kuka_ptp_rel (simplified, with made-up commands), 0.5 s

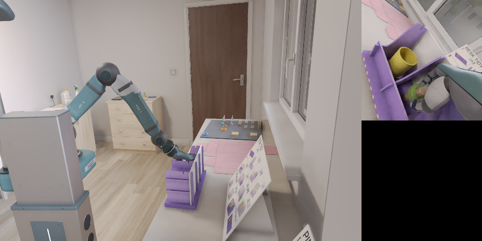R joints 81 37 117 -13 -10, 151 -540 79, -9 -7 -99, 29 -96 4, 24, tips 16 19 124, 16 72 125, 7 44 63. Torso joints 649. Base. Camera -944 -619 669, 96 9 -28, 7 -100 -5

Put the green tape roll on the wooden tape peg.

PTP_REL {A1 -0.05, A2 0.20, A3 0.00, A4 -0.19, A5 0.04}
GRIP(9.0)
SET_thumb({thumb_x -0.9, thumb_y -8.1, thumb_z 1.3})
SET_index({index_x -1.5, index_y 7.8, index_z 2.0})
